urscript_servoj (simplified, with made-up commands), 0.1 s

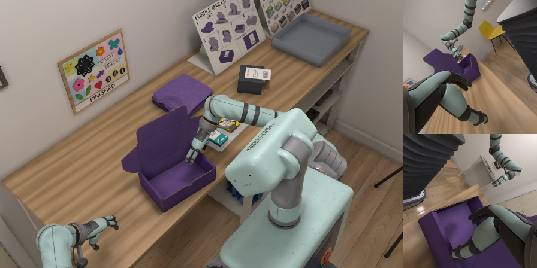R joints 38 53 -25 99 117 -92 -37, 477 -219 906, 17 1 -99, -8 100 0, 71, tips 13 -3 104, 18 81 105, 4 81 105. L joints 36 55 -22 99 127 -90 -29, 458 210 932, 2 -18 -98, -7 98 -18, 64, tips 12 -1 104, 18 -77 106, 3 -77 106. Torso joints 257. Base. Camera -118 451 1974, 45 -52 -73, -76 -65 0
right: servoj([0.6655, 0.9221, -0.4290, 1.7217, 2.0457, -1.6114, -0.6422])
right: rq_move(31)
right: set_thumb([0.013, -0.003, 0.104])
right: set_index([0.018, 0.081, 0.105])
right: set_middle([0.004, 0.081, 0.105])
left: servoj([0.6273, 0.9593, -0.3780, 1.7342, 2.2185, -1.5651, -0.5019])
left: rq_move(53)
left: set_thumb([0.012, -0.001, 0.104])
left: set_index([0.018, -0.077, 0.106])
left: set_middle([0.003, -0.077, 0.106])
set_torso([0.257])
set_base([0.000, 0.000, 0.0000])

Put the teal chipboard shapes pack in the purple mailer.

right: servoj([0.6635, 0.9218, -0.4268, 1.7153, 2.0493, -1.6120, -0.6490])
right: set_thumb([0.013, -0.002, 0.104])
left: servoj([0.6324, 0.9564, -0.3822, 1.7331, 2.2149, -1.5650, -0.4976])
set_base([0.002, -0.005, -0.0022])
